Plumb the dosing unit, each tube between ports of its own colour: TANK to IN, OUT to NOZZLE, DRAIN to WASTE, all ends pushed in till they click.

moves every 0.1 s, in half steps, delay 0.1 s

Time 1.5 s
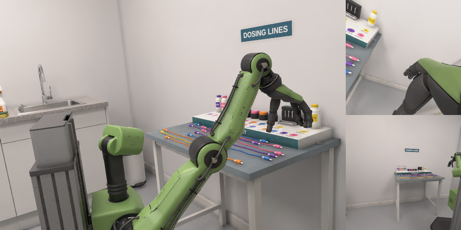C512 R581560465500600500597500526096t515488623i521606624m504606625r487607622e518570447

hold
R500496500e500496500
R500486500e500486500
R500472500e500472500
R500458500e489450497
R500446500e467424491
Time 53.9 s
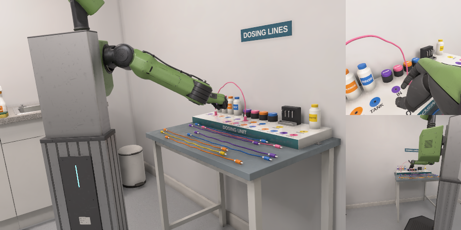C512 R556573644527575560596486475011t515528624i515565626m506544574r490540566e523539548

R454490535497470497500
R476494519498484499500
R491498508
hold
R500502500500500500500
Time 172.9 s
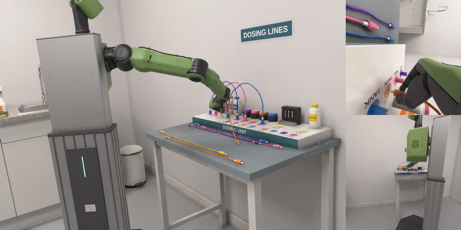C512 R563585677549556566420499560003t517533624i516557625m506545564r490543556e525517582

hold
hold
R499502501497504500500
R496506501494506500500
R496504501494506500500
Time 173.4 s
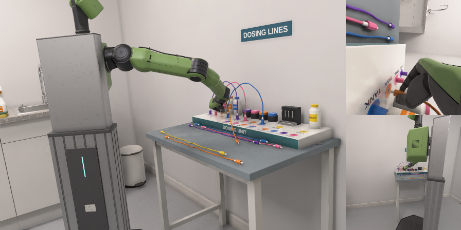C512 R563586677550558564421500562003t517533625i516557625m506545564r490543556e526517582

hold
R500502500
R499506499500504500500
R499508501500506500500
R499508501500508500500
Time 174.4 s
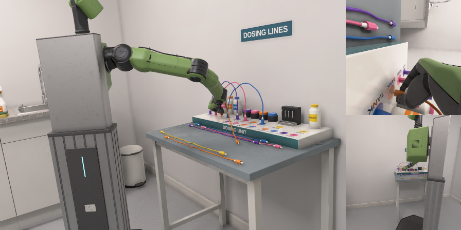C512 R563587677554559561425501566003t516533624i516557626m506545564r490543556e525518581

R503508497500506500500t504525490i505475489
R504514499500510500500t505529488i506472486
R504514499500510500500i506471486
Rt505528488
hold
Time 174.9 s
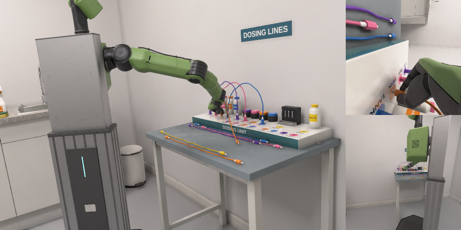C512 R563588677557558558428501570001t515535624i516557626m506545563r490543556e525520581

hold
R501504499499500501500t505525489i505473487
R500500500497498503500t502512496i502487495
R500500500t500499500i500501500
R500498500497498500500t500498500i500502500
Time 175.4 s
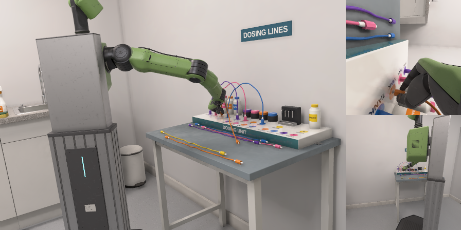C512 R563588677556559558428501569003t515534624i516558626m506545563r490543556e525518581

R501492499500494500500t500498500i500502500
R503484500501490499500i500501500
R506478500501486499500
R504478499501488499500
R501488499501492501500
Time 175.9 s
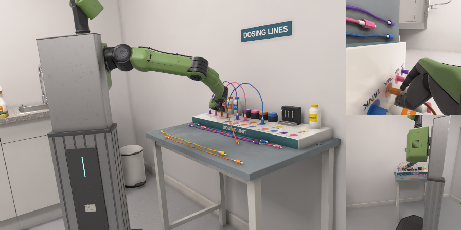C512 R564584678551559563422501563006t515532624i516560626m506545563r490543556e526515582

Rt500501500i500501500m500498503r500498504
R500500500m500499504r500499505
Rm500499508r500499505
Rm500500505r500499505
Rr500499505
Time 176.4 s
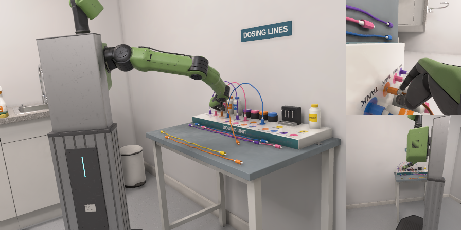C512 R564584678550559564421500562004t515533624i516561626m506544570r490542562e526515583

Rt499502500i500495499m500500505r500499504
Rt499504501i500494500
R499500499501498499500
Rt500505500i500495500
Rt501507499i501494499
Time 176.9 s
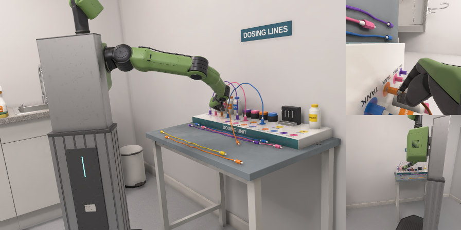C512 R564584677550558564421500561000t514536625i516556626m506543574r490541566e526515582

Rt501502499i501494499
Ri501496499
R500500500500502500500t501513495i502487495m500500499r500500499
R500502503499504499500t503526489i505476488m500500497r500500497
R500506500499506499500t504535483i507468481
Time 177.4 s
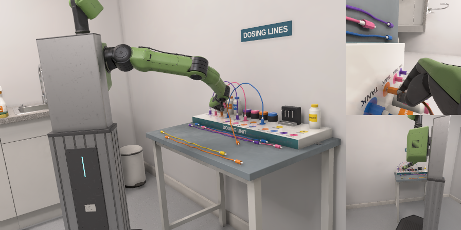C512 R564584678551558564422500562000t515539624i517551625m506544573r490541565e526515582

R502510496500508500500m500500497r500500497
R506514494500508500500m500500497r500500497
R507518493499508501500i506472483m500500497
R509524492499510501500m500500497r500500497
R509528492499510501500m500500497
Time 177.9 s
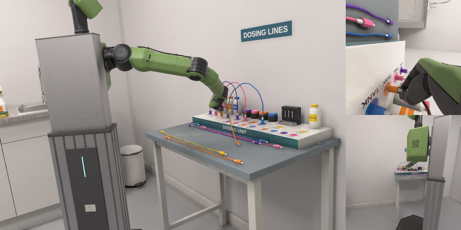C512 R564585678555558561425500567000t512544622i517549624m506544569r490541560e526517582

Rm500500497r500501497
R504526490i506471483m500500497
Rm500500497r500501498
Rr500501498
Rm500501498
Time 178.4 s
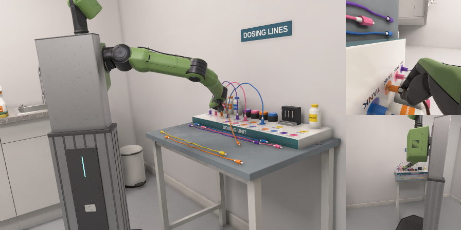C512 R565585678556557560427500568000t510545622i517550625m507544564r490542557e525518582

hold
Rt509526487
R503512494496500504500t508518491i505478488m500500502r500500502
R500502500494498506500t506500499i501497497m500500504r500499505
R500500500t505486502i499511500m500500507r500499507
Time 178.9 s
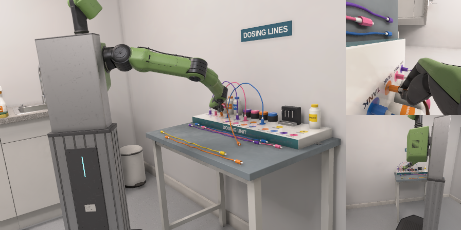C512 R565585678554559559426500568000t511544622i517551624m507544565r490542558e526516582

R499500499t504484503i498515501m500499505
R493500496501494499500m500500503r500499505
R490502496503490497500t501493501i499508501m500500502r500499504
R493504498t500498500i499502500m500500502
Ri500499500m500500502
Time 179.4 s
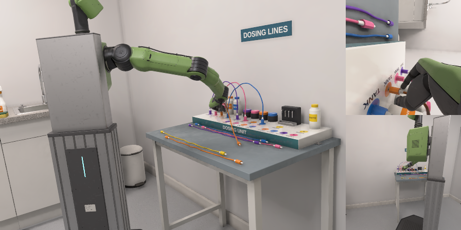C512 R564585677552559562424500564011t515529624i515566625m507544571r490541566e526516582

Ri500499500m500500502
R499498499
R499498499500498500500m500500502
R497494491500488500500
R498490483500478500500
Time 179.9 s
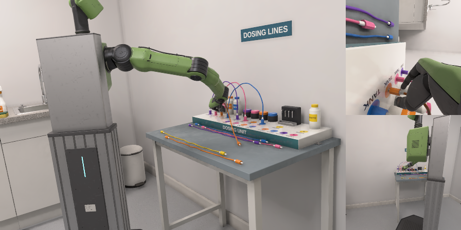C512 R563585677550559564421500562011t515529624i515565625m507544574r490541566e526516582

R498490486500482500500
hold
hold
hold
Rt500505500i500495500
hold
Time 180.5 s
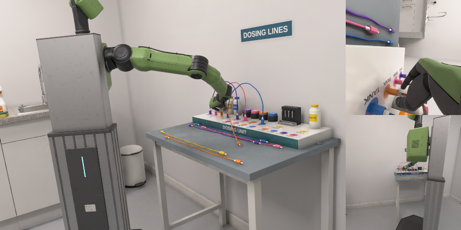C512 R563584675545559567417500556011t515529624i515565625m507544574r490541566e526514583

Ri500494500
Rt500504500i501494500
Rt500504500i501494500
Rt500504500i501494500
Rt500504500i501494500
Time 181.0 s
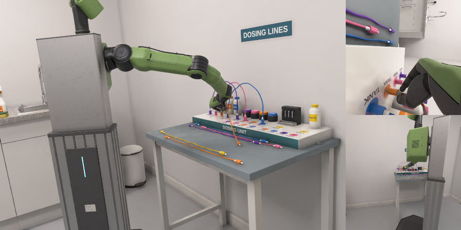C512 R563584675545559567417500556000t515536624i516556626m507544574r490541566e526514583

R501500501500502500500t500501500i500497500
R501502507500508500500t501514495i502485494m500499499r500500498
R503504511500512500500t503527489i505473487m500500497r500500497
R503508509500512500500t505535483i508465480
R504512502500510500500i507466481m500500497r500500497
